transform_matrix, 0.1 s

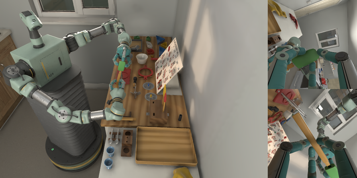R 502 144 219, -51 86 9, -20 -22 96, 16, tips 0 -14 145, 18 10 147, -12 5 144. L 529 156 369, 47 -88 -9, 25 3 97, 35, tips 0 22 146, 24 -14 146, -24 -14 146. Base. Camera 1027 -570 959, -37 64 -67, 87 50 0
right matrix: -0.839 -0.199 -0.507 0.502 -0.467 -0.217 0.857 0.144 -0.281 0.956 0.089 0.219; gripper: 0.016; thumb: 0.000 -0.014 0.145; index: 0.018 0.010 0.147; middle: -0.012 0.005 0.144
left matrix: 0.846 0.252 0.470 0.529 0.477 0.034 -0.878 0.156 -0.237 0.967 -0.091 0.369; gripper: 0.035; thumb: 0.000 0.022 0.146; index: 0.024 -0.014 0.146; middle: -0.024 -0.014 0.146
base: 0.000 0.000 0.000

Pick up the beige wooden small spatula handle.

right matrix: -0.837 -0.198 -0.510 0.503 -0.470 -0.218 0.855 0.144 -0.281 0.956 0.089 0.227; gripper: 0.001; thumb: 0.000 -0.012 0.144; index: 0.009 0.004 0.143; middle: -0.008 0.007 0.143
left gripper: 0.020; thumb: 0.000 0.019 0.145; index: 0.013 -0.011 0.142; middle: -0.013 -0.010 0.142
